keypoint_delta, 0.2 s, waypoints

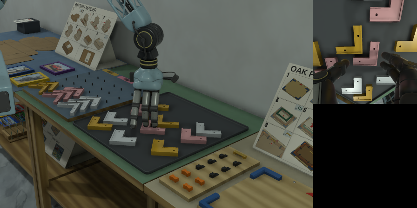R -24 636 1369, 0 100 -3, -14 -3 -99, 88, tips 0 -57 176, 30 55 178, 0 55 178, -30 125 157. Base. Camera 693, 0 40 92, 100 -1 0

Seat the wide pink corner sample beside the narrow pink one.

R499510498503500504498500495t500499500i500500500m500500500r500500500 B500500500
